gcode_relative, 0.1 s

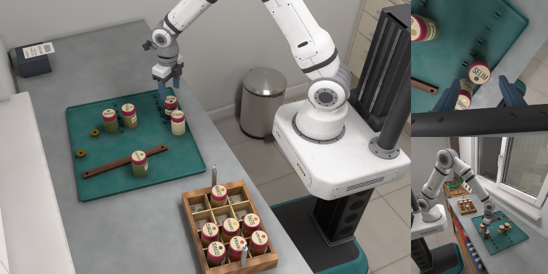R 455 -313 127, 0 0 -100, -78 -62 0, 64. Base. Camera 714 812 1071, -23 -66 -71, -95 32 0

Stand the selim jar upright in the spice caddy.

G91 G1 X0.7 Y-0.5 Z-9.1
